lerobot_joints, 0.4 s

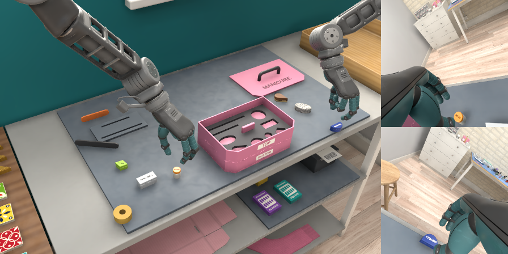R joints -20 53 -76 123 29 -74 -105, -114 -185 840, 0 0 -100, -100 5 0, 35, tips 15 22 124, 24 72 125, 6 72 125, -10 40 66. L joints 9 83 -95 122 67 -38 -113, -36 330 850, 0 0 -100, 86 50 0, 34, tips 15 -23 124, 24 -71 126, 7 -72 125, -10 -40 66. Torso joints 532. Base. Camera -688 683 1560, 66 -40 -64, -52 -86 0
{"right_j1.pos": -20.5, "right_j2.pos": 52.8, "right_j3.pos": -75.9, "right_j4.pos": 122.5, "right_j5.pos": 28.9, "right_j6.pos": -73.7, "right_j7.pos": -105.3, "right_grip.pos": 36, "right_thumb_x.pos": 15.1, "right_thumb_y.pos": 21.9, "right_thumb_z.pos": 124.1, "right_index_x.pos": 23.7, "right_index_y.pos": 71.9, "right_index_z.pos": 125.3, "right_middle_x.pos": 6.3, "right_middle_y.pos": 72.0, "right_middle_z.pos": 125.3, "right_ring_x.pos": -9.8, "right_ring_y.pos": 40.1, "right_ring_z.pos": 65.9, "left_j1.pos": 8.9, "left_j2.pos": 83.2, "left_j3.pos": -95.4, "left_j4.pos": 122.3, "left_j5.pos": 67.0, "left_j6.pos": -38.1, "left_j7.pos": -113.3, "left_grip.pos": 35, "left_thumb_x.pos": 14.5, "left_thumb_y.pos": -22.6, "left_thumb_z.pos": 124.2, "left_index_x.pos": 23.7, "left_index_y.pos": -71.1, "left_index_z.pos": 125.6, "left_middle_x.pos": 6.7, "left_middle_y.pos": -71.9, "left_middle_z.pos": 125.0, "left_ring_x.pos": -9.9, "left_ring_y.pos": -40.1, "left_ring_z.pos": 65.7, "t1.pos": 531.6, "forward.pos": 0.0, "left.pos": 0.0, "turn_left.pos": 0.0}

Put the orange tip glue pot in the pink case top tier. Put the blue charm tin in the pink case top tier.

{"right_j1.pos": -20.1, "right_j2.pos": 51.5, "right_j3.pos": -77.5, "right_j4.pos": 120.8, "right_j5.pos": 27.4, "right_j6.pos": -75.1, "right_j7.pos": -107.2, "right_grip.pos": 38, "right_thumb_x.pos": 15.2, "right_thumb_y.pos": 21.6, "right_thumb_z.pos": 124.6, "right_index_x.pos": 23.9, "right_index_y.pos": 72.4, "right_index_z.pos": 125.3, "right_middle_x.pos": 6.3, "right_middle_y.pos": 72.4, "right_middle_z.pos": 125.5, "right_ring_x.pos": -9.8, "right_ring_y.pos": 40.2, "right_ring_z.pos": 66.4, "left_j1.pos": 8.7, "left_j2.pos": 81.8, "left_j3.pos": -95.4, "left_j4.pos": 120.1, "left_j5.pos": 67.9, "left_j6.pos": -37.5, "left_j7.pos": -114.1, "left_grip.pos": 35, "left_thumb_x.pos": 14.6, "left_thumb_y.pos": -22.8, "left_thumb_z.pos": 124.2, "left_index_x.pos": 23.7, "left_index_y.pos": -70.6, "left_index_z.pos": 125.6, "left_middle_x.pos": 6.7, "left_middle_y.pos": -72.0, "left_middle_z.pos": 125.0, "left_ring_x.pos": -9.8, "left_ring_y.pos": -40.1, "left_ring_z.pos": 65.8, "t1.pos": 531.7, "forward.pos": 0.0, "left.pos": -0.1, "turn_left.pos": 0.0}
